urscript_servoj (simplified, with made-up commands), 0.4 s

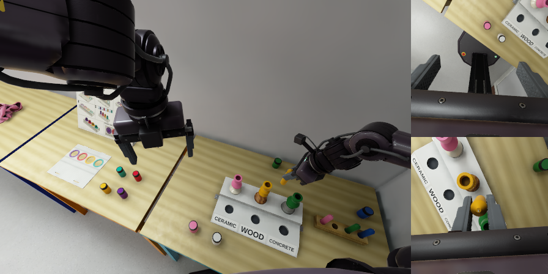R joints 41 95 -63 120 -49 -3 75, 402 -359 1087, 29 22 -93, 61 -79 1, 19. L joints 162 12 -131 119 -36 51 -164, 374 39 1336, 0 0 -100, 0 -100 0, 110. Torso joints 943. Base. Camera 132 -16 1652, 65 -11 -75, -16 -99 0
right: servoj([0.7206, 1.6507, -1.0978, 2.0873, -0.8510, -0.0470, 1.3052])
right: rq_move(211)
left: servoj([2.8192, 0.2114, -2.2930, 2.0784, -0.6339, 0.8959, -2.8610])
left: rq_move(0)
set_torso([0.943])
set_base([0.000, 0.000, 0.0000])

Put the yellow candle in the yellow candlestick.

right: servoj([0.7260, 1.5146, -1.0699, 2.0998, -0.9150, -0.1499, 1.3777])
right: rq_move(233)
left: servoj([2.8199, 0.2112, -2.2903, 2.0796, -0.6340, 0.8961, -2.8582])
set_base([0.000, 0.000, 0.0001])
